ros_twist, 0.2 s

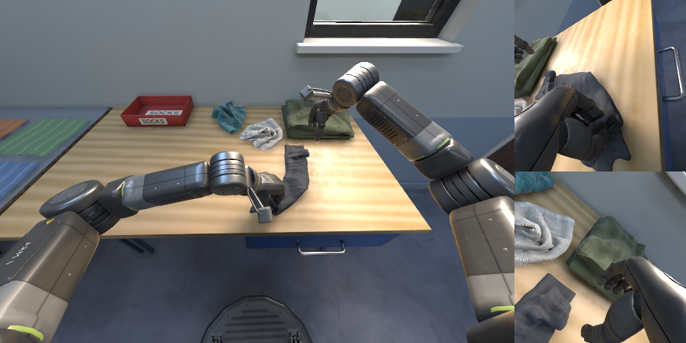R 657 -226 909, 0 0 -100, 100 -1 0, 63, tips 15 8 124, 21 86 125, 4 86 125, -12 86 122, -28 88 110. L 418 -54 816, 0 0 -100, -52 86 0, 0, tips 16 -42 121, 21 -56 124, 4 -57 123, -12 -58 122, -28 -60 109. Base. Head -2 39. Camera 157 -4 1266, 66 -3 -75, -4 -100 1

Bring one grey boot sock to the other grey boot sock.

right_twist: {linear: {x: 0.000, y: 0.000, z: 0.000}, angular: {x: 0.00, y: 0.00, z: 0.00}}
right_gripper: {position: 0.063}
right_thumb: {thumb_x: 0.000, thumb_y: 0.000, thumb_z: 0.000}
right_index: {index_x: 0.000, index_y: 0.000, index_z: 0.000}
right_middle: {middle_x: 0.000, middle_y: 0.000, middle_z: 0.000}
right_ring: {ring_x: 0.000, ring_y: 0.000, ring_z: 0.000}
right_little: {little_x: 0.000, little_y: 0.000, little_z: 0.000}
left_twist: {linear: {x: 0.007, y: -0.016, z: 0.001}, angular: {x: 0.00, y: 0.00, z: 0.00}}
left_gripper: {position: 0.000}
left_thumb: {thumb_x: 0.001, thumb_y: -0.022, thumb_z: -0.010}
left_index: {index_x: -0.001, index_y: 0.014, index_z: -0.006}
left_middle: {middle_x: 0.000, middle_y: 0.012, middle_z: -0.002}
left_ring: {ring_x: 0.000, ring_y: 0.005, ring_z: 0.000}
left_little: {little_x: 0.000, little_y: 0.005, little_z: 0.000}
cmd_vel: {linear: {x: 0.000, y: 0.000}, angular: {z: 0.00}}
head: {pan: 0.00, tilt: 0.00}
